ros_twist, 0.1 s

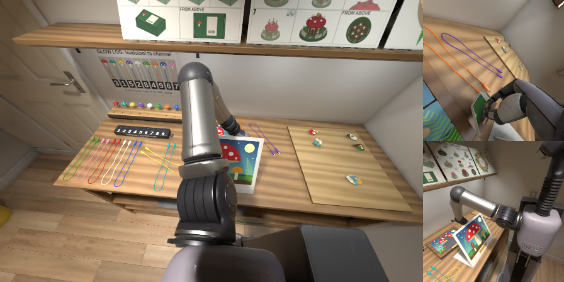R -63 -558 64, 0 0 -100, -100 0 0, 2, tips 12 29 104, 13 49 105, 6 38 54, -8 36 48. Base. Head -85 52. Camera 57 -78 682, 5 -61 -79, -100 -9 0

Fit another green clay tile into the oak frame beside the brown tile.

twist: {linear: {x: 0.000, y: 0.000, z: 0.000}, angular: {x: 0.00, y: 0.00, z: 0.00}}
gripper: {position: 0.000}
thumb: {thumb_x: 0.000, thumb_y: 0.000, thumb_z: 0.000}
index: {index_x: 0.000, index_y: 0.000, index_z: 0.000}
middle: {middle_x: 0.000, middle_y: 0.000, middle_z: 0.000}
ring: {ring_x: 0.000, ring_y: 0.000, ring_z: 0.000}
cmd_vel: {linear: {x: 0.229, y: -0.008}, angular: {z: -0.01}}
head: {pan: 0.00, tilt: 0.00}
